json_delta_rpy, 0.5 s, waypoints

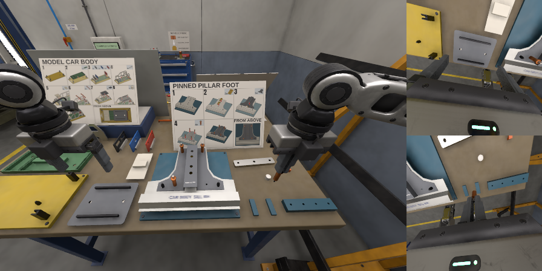R 347 -205 167, 0 0 -100, 2 -100 0, 5. L 350 310 166, 0 0 -100, 0 -100 0, 110. Base. Head 0 39. Camera 126 0 452, 78 0 -63, 0 -100 0

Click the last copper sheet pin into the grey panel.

{"right": {"position": {"x": 23.9, "y": 184.4, "z": -15.7}, "rotation": {"roll": 0.4, "pitch": -0.1, "yaw": 0.0}, "grip": 0.00}, "left": {"position": {"x": 0.0, "y": 0.1, "z": 0.1}, "rotation": {"roll": -0.1, "pitch": 0.0, "yaw": 0.0}}, "base": {"forward": -0.1, "left": 0.0, "turn_left": 0.0}}
